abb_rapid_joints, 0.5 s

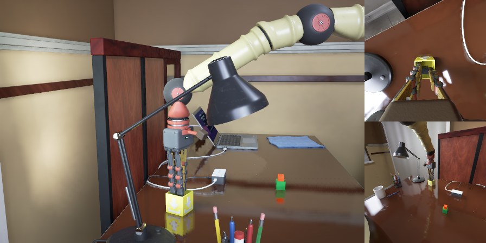R joints -56 74 7 41 0 59 33, 488 684 829, 0 -1 -100, 40 -92 1, 20. Torso joints 305. Camera -304 1208 1187, 82 -55 -17, -56 -83 -1
MoveAbsJ [-56.2,74.0,6.8,40.6,-0.1,58.7,32.6], vmax, fine, tool0;
g_MoveTo 19.5;
Set_torso [305.4];

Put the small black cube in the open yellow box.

MoveAbsJ [-56.2,74.8,6.8,40.1,-0.1,58.1,32.6], vmax, fine, tool0;
g_MoveTo 14.7;
